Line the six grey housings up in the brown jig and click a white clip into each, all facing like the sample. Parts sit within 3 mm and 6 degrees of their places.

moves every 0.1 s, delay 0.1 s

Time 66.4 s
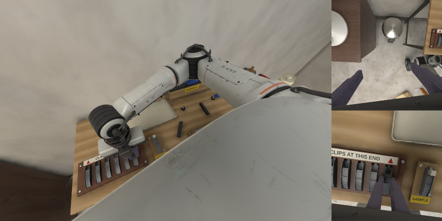C551 R467622286500600500592500539017e524546334 L362550215500600501583500556128e401494152 E465552

hold
R500502500500500500510
R500502500500500500508
hold
hold
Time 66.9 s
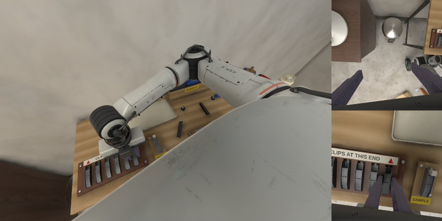C551 R467622286500600500592500539027e524546334 L362550215500600501583500556128e401494152 E465552

R500498500500500500497
R500487500
R501474501
R504464502
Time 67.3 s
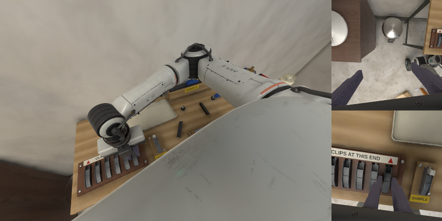C551 R467619286500600500592500539024e524545334 L362550215500600501583500556128e401494152 E465552

R510461505
R521471513e525480510
R532485521
R542495530
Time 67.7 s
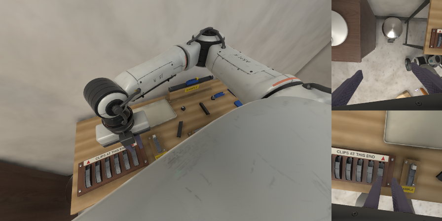C551 R473605290500600500592500539024e530537337 L362550215500600501583500556128e401494152 E465552

R548499536
R549500539500501500500
R549501540
R549501540
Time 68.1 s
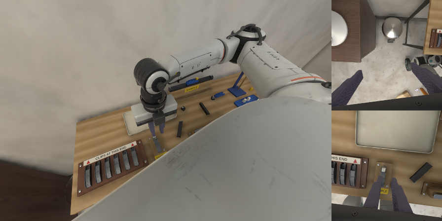C551 R494604306499600500593501538024e558536340 L362550215500600501583500556128e401494152 E465552

R550501539
R551501537e563496474
R552500535500501499500
R553500532
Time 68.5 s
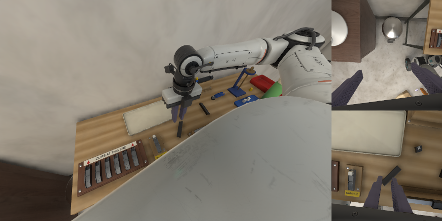C551 R516605322499600499593501538024e588536331 L362550215500600501583500556128e401495152 E465552

R554500529501501499500
R556500525
R558501522
R559500518
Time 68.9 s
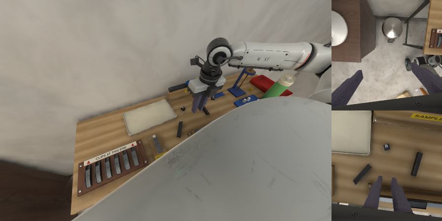C551 R540605334499600500593501536024e611535313 L362550215500600501583500556128e401495152 E465552

R560500514500501499500e528500456
R561500511e524501455
R562500509e520501456
R563500507e515501458
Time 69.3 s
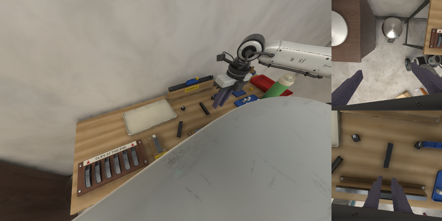C551 R567604340499600500593501535024e623534293 L362549215500600501583500556128e401494152 E465552

R563502506e511500463
R563508506e508500469
R563516507500501499500e505499476
R558524509e503499486
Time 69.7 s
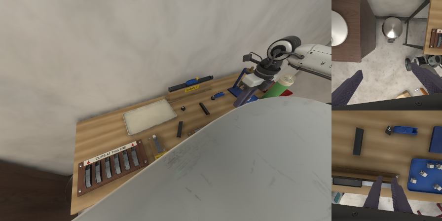C551 R595607342499600500594501535024e628534276 L362550215500600501583500556128e401494152 E465552

R551529509e502500495
R537526508e501501501
R522519506e500502504
R509510504e500501503
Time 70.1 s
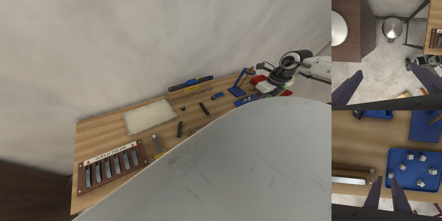C551 R615618345499600499594501534024e629534273 L362550215500600501583500556128e401494152 E465552

Re499502500
hold
hold
hold
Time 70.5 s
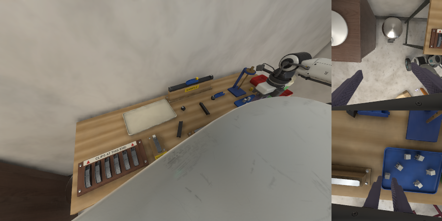C551 R616620346500600500594500535024e629535274 L362549215500600500583500556128e401494152 E465552

R500500500
R500501501
R499502504500499500500
R498505504
R499508502
R500508501500500500476
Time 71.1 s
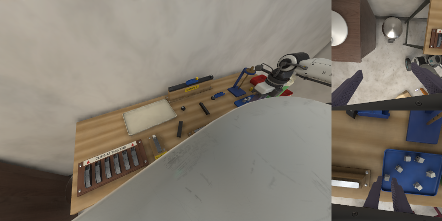C551 R616621347500600500593500536024e628535275 L362549215500600501583500556128e401494152 E465552

hold
hold
hold
hold
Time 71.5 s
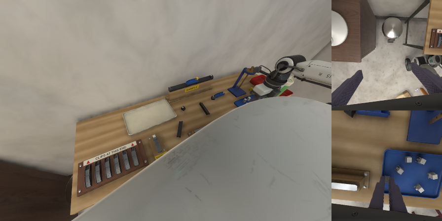C551 R616623347500600500593500536011e628535276 L362549215500600501583500556128e401494152 E465552

hold
R500494500
R500484500
R498474499500499500500
R494468498500497500500
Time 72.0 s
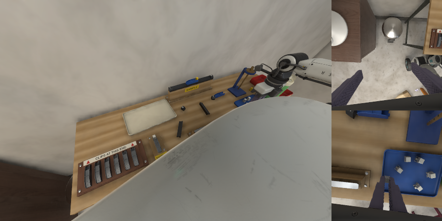C551 R616619347500600500593500536011e628535275 L362549215500600500583500556128e401494152 E465552

R483471495500492500500e501499495
R468482492500486500500e500501498
R454492491500480500500e499501505
R444498490499475500500e498500513
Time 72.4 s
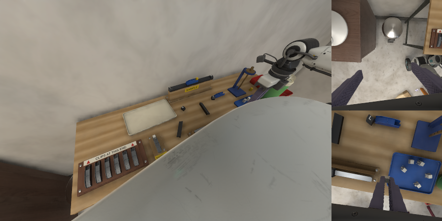C551 R608608345500600501588500547011e629534273 L362550215500600500583500556128e401494152 E465552

R437500490499473501500e496500521
R435500491499472501500e494500528
R435500492500472501500e491501535
R436500492500473501500e486501541
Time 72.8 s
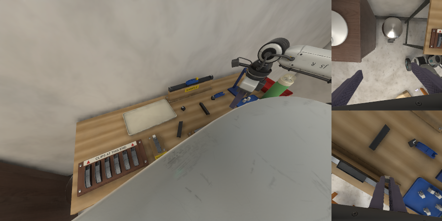C551 R581607341500600500563500578011e627534282 L362550215500600500583500556128e401494152 E465552

R436500492500473501500e481501546
R436500492500473501500
R436500490500472500500
R437500488500472500500
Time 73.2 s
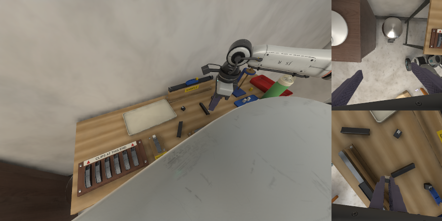C551 R553608338500600500526500597011e619535302 L362550215500600500583500556128e401494152 E465552

R438500487500473501500
R438500485499473501500
R439500483499472501500e446500541
R440500481500472501500e443498535
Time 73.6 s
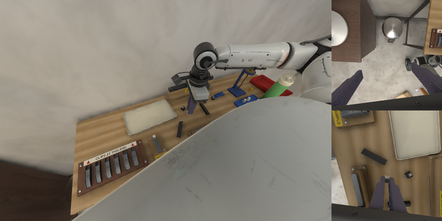C551 R526608332501600500484500599011e600536324 L362550215500600500583500556128e401494152 E465552

R441499478500473501500e441499529
R442499475500473501500e438501523
R443500473500472501500e437501517
R444500472500472501500e437500511
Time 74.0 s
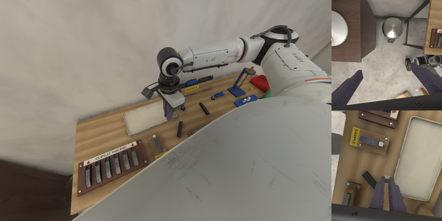C551 R500608323501600500445500583011e573536337 L362550215500600500583500556128e401494152 E465552

R445500470500473501500
R446499467500473501500
R447499465500473501500
R447500465500472501500
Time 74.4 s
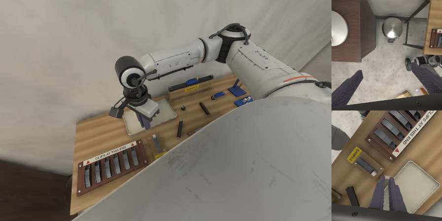C551 R475607310500600500416500554011e544535340 L362549215500600500583500556128e401494152 E465552

R447500465500472501500
R447500464500473501500
R448502464500473500500
R447505465500472500500
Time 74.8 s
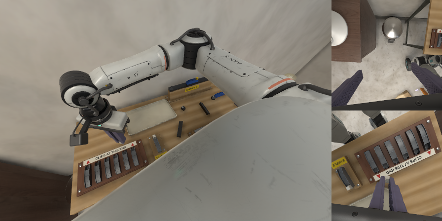C551 R452607294500600500401500514011e517536332 L362549215500600500583500556128e401494152 E465552

R448510468500473501500
R451514472500475502500
R460514479500480501500
R473511487500487501500
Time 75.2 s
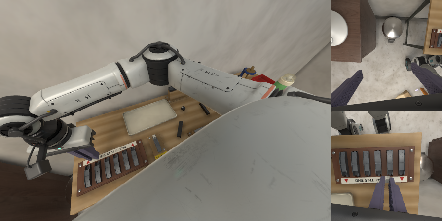C551 R430611280501600500403501474011e495539316 L362549215500600500583500556128e401494152 E465552

R485507495500493501500
R494503500
hold
hold
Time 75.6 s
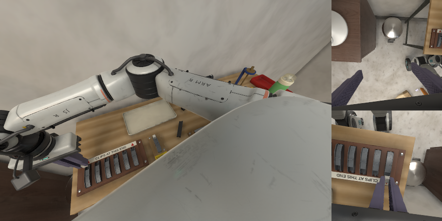C551 R422614276500600500408500461011e489540308 L362549215500600500583500556128e401494152 E465552

R501502499
R501504498500500501500
R501505498
R501506500
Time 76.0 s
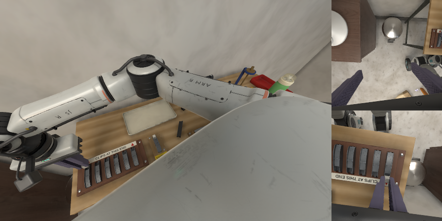C551 R422615276499600501408500461011e490541309 L362549215500600501583500556128e401494152 E465552

R500508500
R500511500
R500514500
R500514500
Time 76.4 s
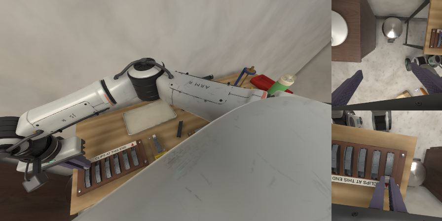C551 R422619276499600500408500461011e490543309 L362549215500600501583500556128e401494152 E465552

R500514500
R500516500
hold
R500514500
R500506500
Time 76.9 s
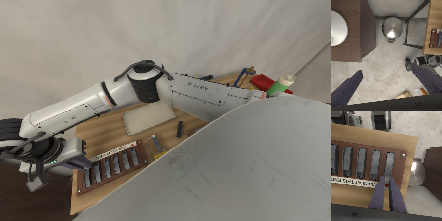C551 R421620276499600501408499461011e489544308 L362549215500600501583500556128e400494153 E465552

R500498500
R500496500
hold
R500498500
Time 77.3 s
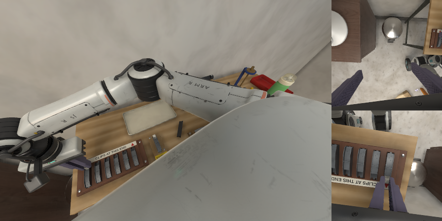C551 R422619276499600500408500461011e490543308 L362549215500600501583500556128e401494152 E465552

hold
hold
R499502500
R499503500500500500513
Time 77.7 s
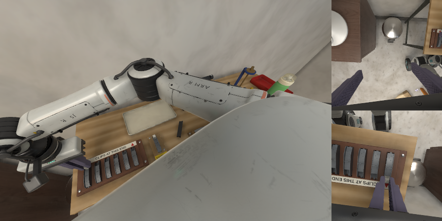C551 R422619276499600500408499461011e490543309 L362549215500600500583500556128e401494152 E465552

R499503500
hold
hold
R500499500
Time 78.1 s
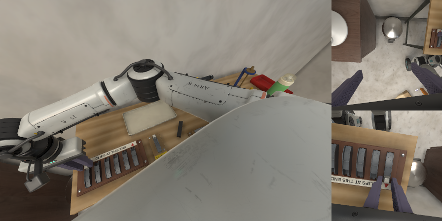C551 R422620276499600500408500461024e489543308 L362549215500600500583500556128e401494152 E465552

R500494500
R501488500
R504484502500501500500
R510482505500503500500
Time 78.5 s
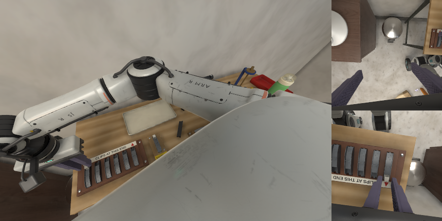C551 R422616276499600501408499461024e490542309 L362549215500600501583500556128e401494152 E465552

R523487513500507500500
R535493521500512499500
R546498529500515499500
R552499535500517499500
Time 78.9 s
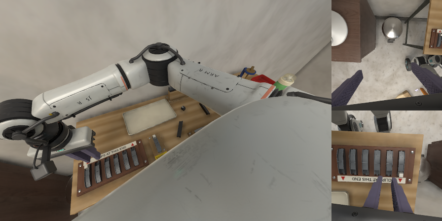C551 R434611283499600501403499474024e497538318 L362549215500600501583500556128e401494152 E465552

R555500538499518499500
R555501539499519499500
R554501540500519499500
R554501540500518499500
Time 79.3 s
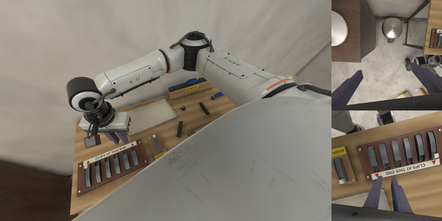C551 R457611299499600500400499501024e520538334 L362549215500600501583500556128e401494152 E465552

R555501539500518499500
R555501538500519499500
R555500537500519499500
R556500535500518499500
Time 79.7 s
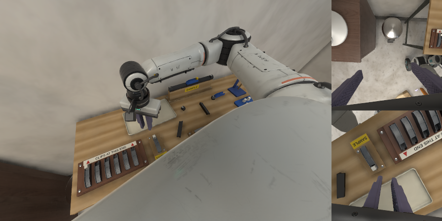C551 R481611316499600501404499529024e549537340 L362549215500600501583500556128e401494152 E465552

R556500533500518499500e562496490
R557500531500518498500e561494485
R558500529500518499500
R560501526500518499500
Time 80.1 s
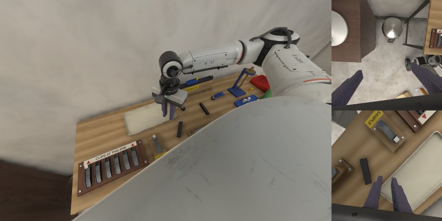C551 R506612330500600500416499554024e578536336 L362550215500600501583500556128e401494152 E465552

R561500524500519499500
R561500522500519499500
R562500519500518499500
R563500517500518499500
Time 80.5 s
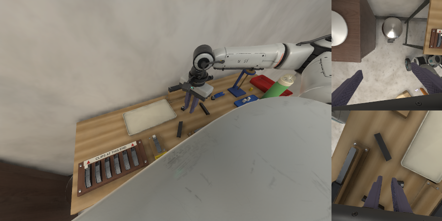C551 R533612340500600500435500576024e603536321 L362550215500600501583500556128e401494152 E465552

R563500516500518499500
R564500515500518499500
R565500513500518499500e525500459
R565500511500518499500e521501462
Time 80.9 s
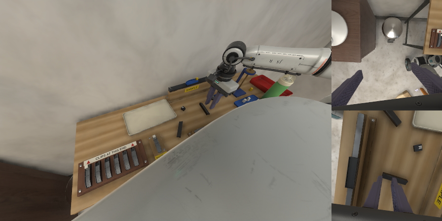C551 R561611346500600500458500591024e619534302 L362550215500600501583500556128e401494152 E465552

R565499511500518499500e516500466
R565500512500519499500e512499471
R565504512500519499500e508500478
R563508513500518500500e506500485
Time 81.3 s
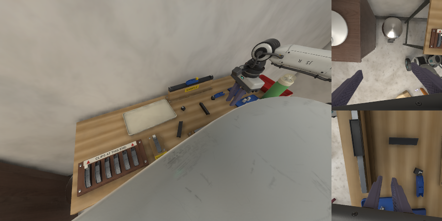C551 R590611351500600499485501599024e626534287 L362549215500600501583500556128e401494152 E465552

R559512514501517499500e503500493
R553514514501515499500e501500500
R538513510500511499500e500501504
R523510508500506499500e499501505
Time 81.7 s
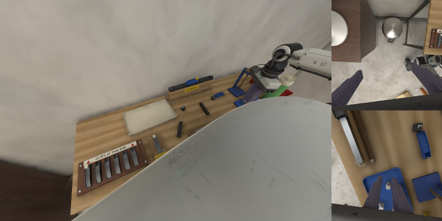C551 R615617356499600499509501600024e627535283 L362550215500600501583500556128e401494152 E465552

R510505504500503499500
R502501502
hold
hold
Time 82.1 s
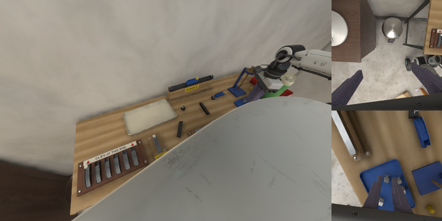C551 R619618357500600499513501599024e626535285 L362549215500600501583500556128e401494152 E465552

hold
hold
R500506500501499500500
R500511499501498500500
R500511499
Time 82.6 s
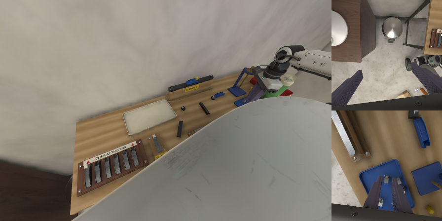C551 R619619358500600500513500599024e626534285 L362549215500600501583500556128e401494152 E465552

R500507500500500500476
R500503500500500500500
R500501500
hold
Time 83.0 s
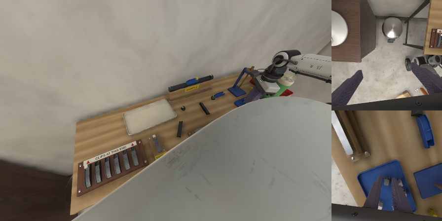C551 R619622357500600500512500599024e626534285 L362549215500600500583500556128e401494152 E465552

hold
hold
R500499500
R500490500
R499479499
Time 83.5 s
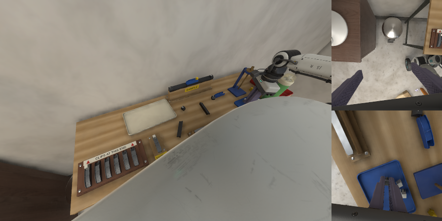C551 R619622357500600500511500599011e626534285 L362549215500600500583500556128e401494152 E465552

R496470498500501500500
R490467496500502500500e503500493
R477476493500504500500e502502494
R462488490500505500500e501501498
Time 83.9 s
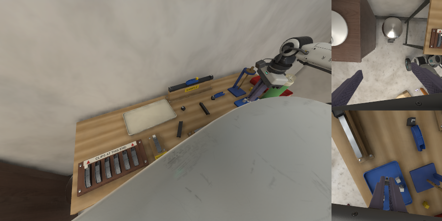C551 R615610356500600501514499599011e627534282 L362550215500600500583500556128e401494152 E465552

R450495488499507500500e499500504
R441499488499509501500e497500510
R437501488500509501500e495500516
R437501489500509501500e493501522
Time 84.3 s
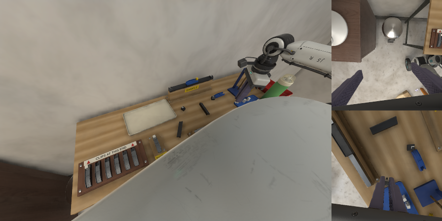C551 R592608351501600501525499597011e627535283 L362550215500600500583500556128e401494152 E465552

R437500490500510501500e489501528
R437500490500510501500e486501534
R437500489500509501500
R438500488499509501500
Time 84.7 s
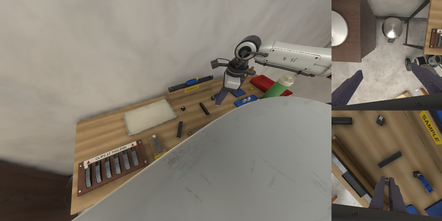C551 R565608347501600501538499592011e622535295 L362550215500600500583500556128e401494152 E465552

R439500487499510501500
R439501485500510501500
R439501483500509501500
R440500482500509501500
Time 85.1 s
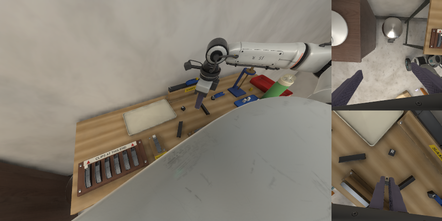C551 R537608341501600500551499586011e610535314 L362550215500600500583500556128e401494152 E465552

R442500479500510501500e453499537
R443500477500510501500
R444499475500509501500
R445500472500509501500
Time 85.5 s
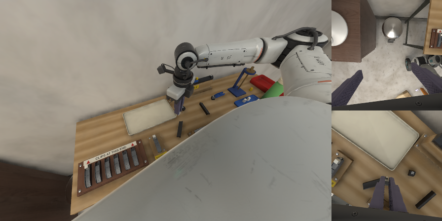C551 R512608332501600500562499578011e590535330 L362550215500600500583500556128e401494152 E465552

R446501470500510501500
R446500468500510501500e439500514
R447500466500509501500
R448500464500509501500
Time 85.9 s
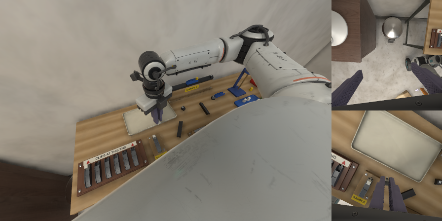C551 R488608318501600501573499568011e563536339 L362549215500600500583500556128e401494152 E465552

R448500463500509501500
R449500462500509501500
R449500462500509501500
R449501462500509501500
